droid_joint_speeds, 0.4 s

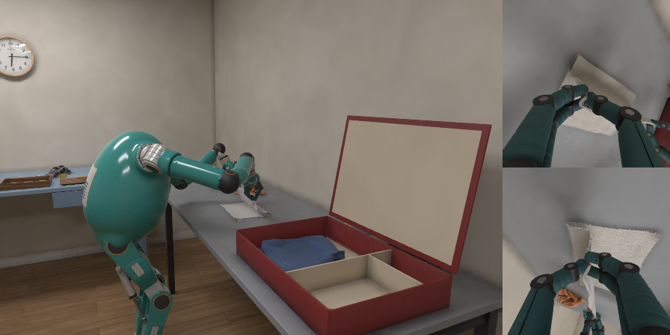R joints 71 60 -45 107 70 -73 -122, 558 -150 111, 34 31 -89, -94 7 -34, 0, tips 0 -6 143, 12 6 145, -12 6 144. L joints 58 17 -5 102 34 -107 149, 572 100 115, 36 -33 -87, 34 -83 45, 0, tips 0 5 142, 12 -5 144, -12 -7 145. Torso joints 437. Base. Camera -251 -1803 608, 42 89 -18, 90 -43 0

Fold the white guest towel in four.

[-0.22, 0.12, -0.08, 0.44, -0.37, 0.15, 0.34, 1.00, 0.000, 0.000, 0.000, 0.000, 0.000, 0.000, 0.000, 0.000, 0.000, -0.36, 0.01, -0.08, 0.40, -0.10, 0.12, -0.01, 1.00, 0.000, 0.000, 0.000, 0.000, 0.000, 0.000, 0.000, 0.000, 0.000, 0.000, 0.000, 0.000, 0.000]
